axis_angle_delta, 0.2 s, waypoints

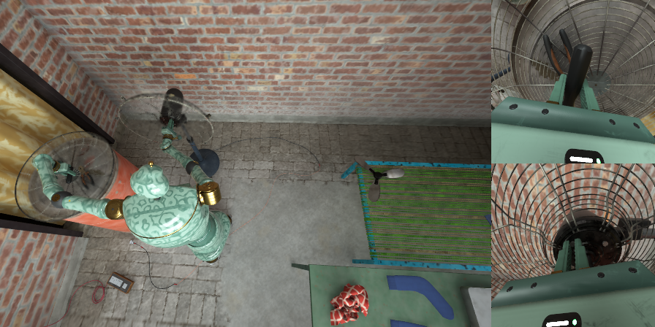R 713 20 1057, 98 -21 3, -2 -25 -97, 9. L 403 685 1083, 0 0 -100, 1 100 0, 26. Base. Camera -298 -416 2359, 40 -3 -91, -17 -98 -4

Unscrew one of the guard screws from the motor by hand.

right position: 0.0 -0.2 0.2; rotation: -0.98 0.20 -0.05 27.8; gripper: 0.0
left position: -0.1 -0.1 0.1; rotation: 0.52 -0.86 0.02 0.1; gripper: 0.0
base: 0.0 0.0 0.0
